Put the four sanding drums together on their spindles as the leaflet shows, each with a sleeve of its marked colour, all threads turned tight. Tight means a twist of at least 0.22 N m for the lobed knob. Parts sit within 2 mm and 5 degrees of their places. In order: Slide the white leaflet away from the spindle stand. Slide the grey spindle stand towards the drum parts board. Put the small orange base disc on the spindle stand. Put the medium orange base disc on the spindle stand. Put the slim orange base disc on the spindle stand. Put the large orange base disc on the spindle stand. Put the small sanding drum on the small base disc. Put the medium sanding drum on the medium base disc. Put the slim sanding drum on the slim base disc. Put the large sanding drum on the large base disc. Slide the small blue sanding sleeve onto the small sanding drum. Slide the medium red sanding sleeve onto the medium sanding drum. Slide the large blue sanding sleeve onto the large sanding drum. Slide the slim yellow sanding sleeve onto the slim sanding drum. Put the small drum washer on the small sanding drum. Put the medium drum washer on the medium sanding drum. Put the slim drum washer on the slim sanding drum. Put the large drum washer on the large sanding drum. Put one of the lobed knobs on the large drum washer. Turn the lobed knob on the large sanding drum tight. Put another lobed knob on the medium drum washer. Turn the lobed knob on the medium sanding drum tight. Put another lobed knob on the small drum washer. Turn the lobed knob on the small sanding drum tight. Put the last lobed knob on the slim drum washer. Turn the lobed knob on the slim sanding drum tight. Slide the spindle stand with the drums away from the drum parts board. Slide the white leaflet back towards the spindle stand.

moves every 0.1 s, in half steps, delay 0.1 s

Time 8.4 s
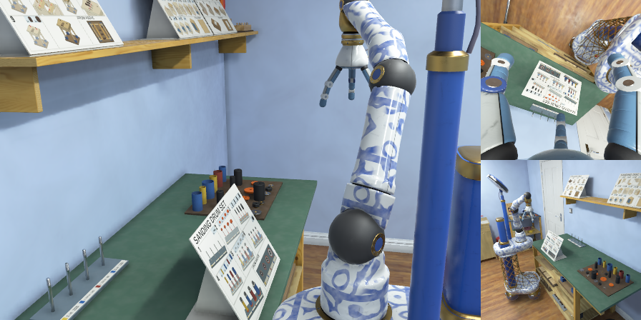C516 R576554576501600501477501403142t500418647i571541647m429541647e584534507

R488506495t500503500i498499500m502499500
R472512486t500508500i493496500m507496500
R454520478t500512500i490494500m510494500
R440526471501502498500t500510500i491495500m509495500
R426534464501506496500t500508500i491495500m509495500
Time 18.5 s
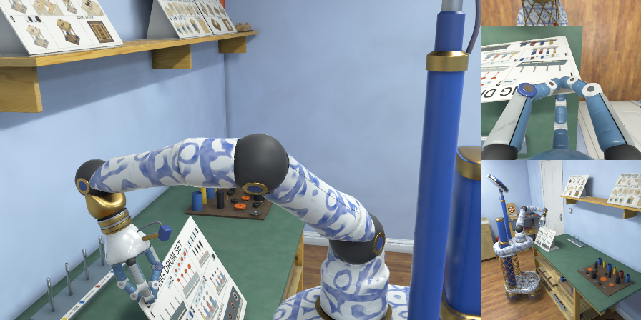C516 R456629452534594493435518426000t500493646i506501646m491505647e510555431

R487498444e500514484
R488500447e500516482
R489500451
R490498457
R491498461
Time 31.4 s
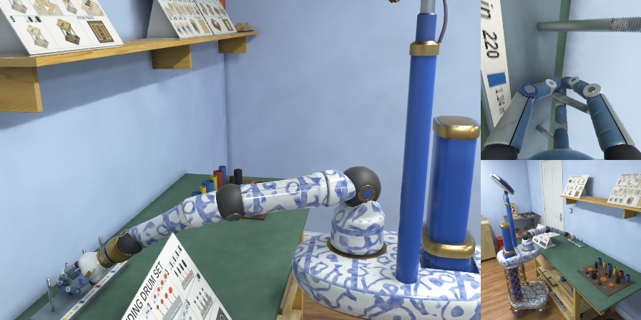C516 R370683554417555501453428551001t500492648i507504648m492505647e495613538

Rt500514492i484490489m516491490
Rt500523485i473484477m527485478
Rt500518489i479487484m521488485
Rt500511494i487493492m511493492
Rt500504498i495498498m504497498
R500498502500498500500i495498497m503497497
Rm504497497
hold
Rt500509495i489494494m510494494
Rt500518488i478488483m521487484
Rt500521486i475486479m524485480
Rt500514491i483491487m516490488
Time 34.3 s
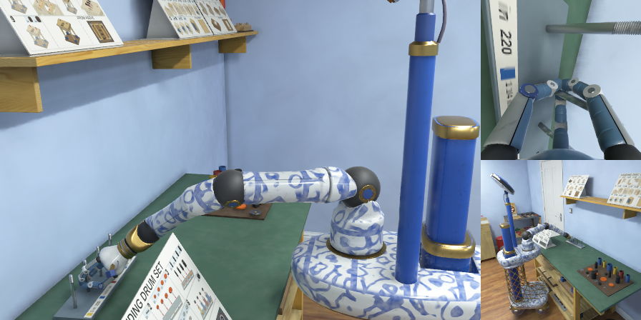C516 R385683558421560486440431541000t500495646i504505646m494503646e495601533

R563498543504488493500t500526482i470480472m532482472
R563498543504488493500m532481471
R562498543504490491500
R562498543504490491500
R563498543504488493500
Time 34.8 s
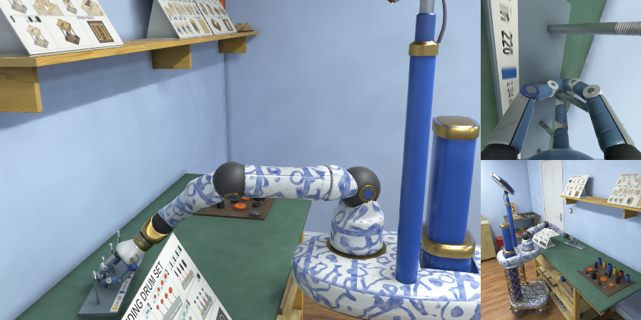C516 R398683562427565478432434533000t500496646i504505646m494504647e496596534

R564498544504488493500
R564498543504490491500
R562498543504490491500
R563498541504488493500e500490510
R563498541504488493500
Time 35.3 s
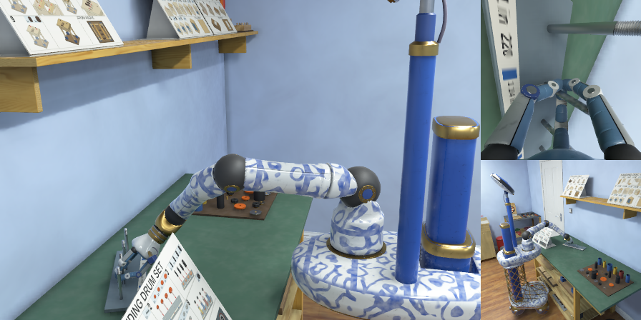C516 R409683567433568472426437524000t500497646i504506646m494505647e496592537

R563498541504490493500
R563498541504490493500i469478471
R563498541504488493500
R563498541504488493500
R563498541504490493500
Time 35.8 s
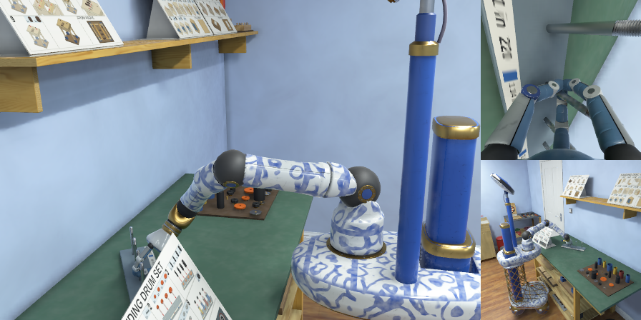C516 R422683572440572465421440512000t500497646i504507647m494506647e496590539

R563498541504490493500e500496510
R563498539506490492500
R560498537506488492500
R560498537504488493500i469477470
R560498535504490493500
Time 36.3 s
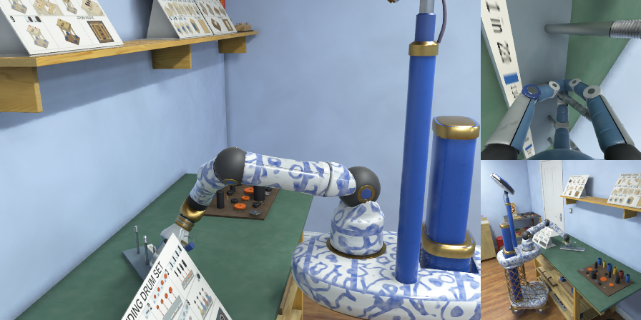C516 R433683577447576461417444502000t500498645i504507647m494507648e496589542

R557498534505492495500m532477469
R554498530505492495500
R550498527505492495500t500521485i470477472m530478471
R549498525505492495500
R547498524503494495500t500520485m530477472e499502506
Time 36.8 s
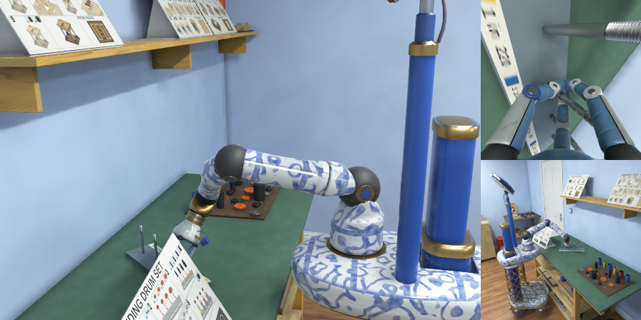C516 R445683583455579458416447491000t500499645i504508647m494509648e496588545

R542498521503496495500i471477473m530477472
R537498518503496495500
R535498516501496498500t500521484i469476470m532473468
R532498515501496498500
R530496513
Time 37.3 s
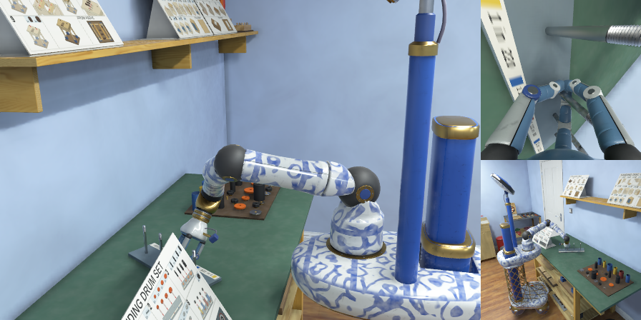C516 R451684585460581458415449484001t500499645i503508647m496515648e496589546

R526496512501500498500
R523496511
R518494508500500500500
R509494504
R502496501t500517488i476482479m526479478
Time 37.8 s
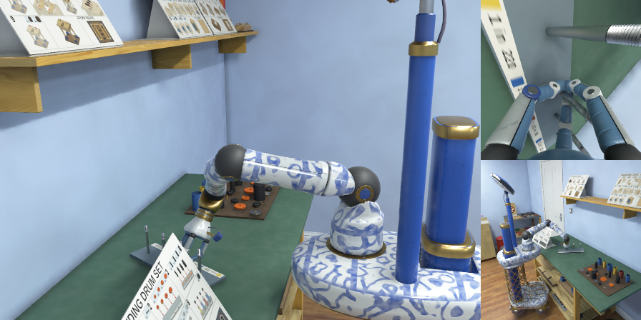C516 R454684587461582457415451483001t500499645i503508647m496516648e496589547

R502496500t500506496i491494494m509491494
Rt500499500i500501500m499500500
Rt500493500i506501500m495499499
R502498501t500487500i510502499m491498498
R500500502500498500500t500485500i514504499m486499497
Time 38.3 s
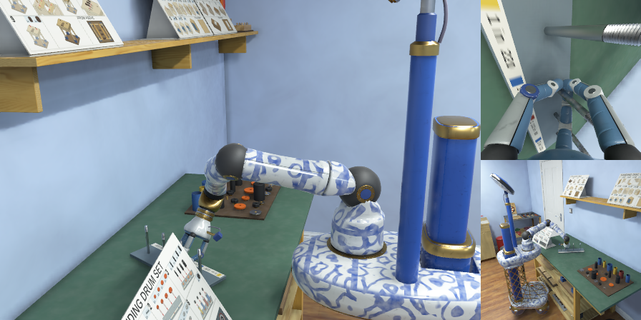C516 R454683587461582457415451483006t500495646i505508647m494517649e496588547

Rt500481501i516507500m481502497
R502500500t500486501i513506501m482502498
Rm490499500
Ri504501500m499498501
hold
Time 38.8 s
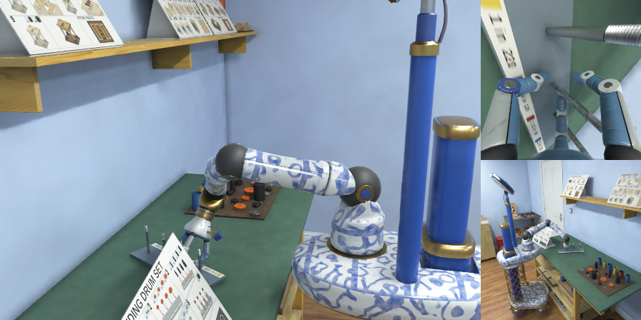C516 R454683587462582457415451482043t500472647i524514647m472517645e496589547

Rm503499501
hold
R500498500
R502490500
R506478501
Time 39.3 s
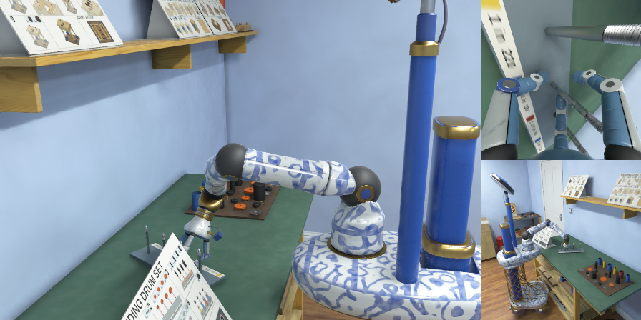C516 R454683587462582457415451482042t500471647i525514647m475515647e496588547

R510462500e505478488
R512450499e509470486
R516438500e513460487
R519430502e517454486
R520428499e518454488
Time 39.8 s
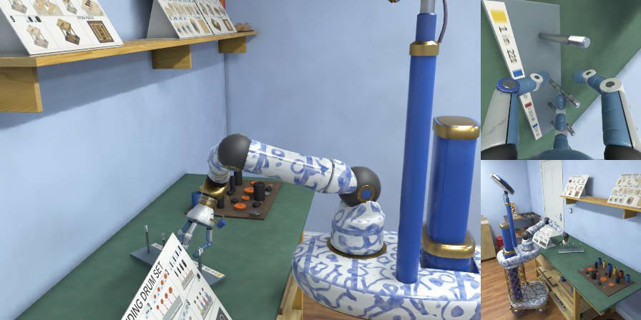C516 R457671587461582458415451482043t500471647i525514647m474515647e498581544

R518434500e518458490
R514446499
R510458500
R506476501
hold
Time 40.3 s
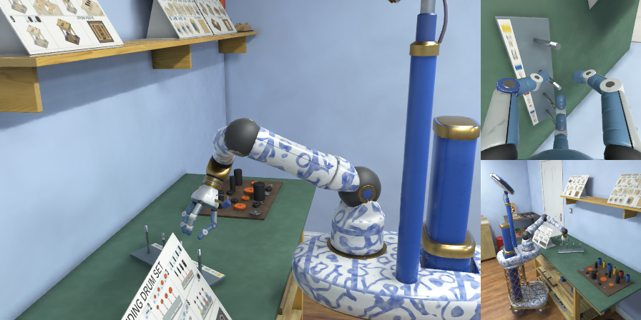C516 R461656587461582458415451482043t500471647i525514647m474515647e503571541

R500500500
hold
R499500502
R493496512
R483490525
R473484543
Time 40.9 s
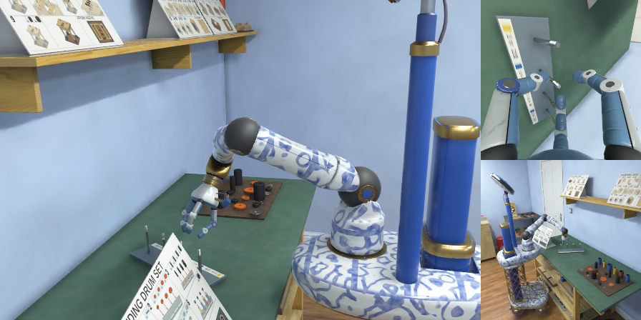C516 R461655588462582457415451482043t500471647i525514647m474515647e503571543

R464482558502502500500e490518545
R455482572e489526558
R451486577500502502500e490532570
R455500572
R464512558500504502500
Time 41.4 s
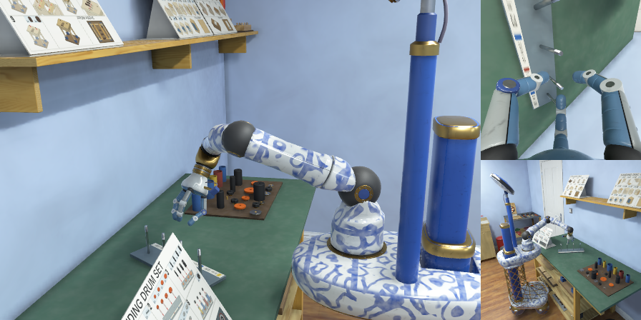C516 R451651603462582458414452482042t500471647i525514647m474515647e501576557

R478522536
R488526517
R495516505
hold
hold
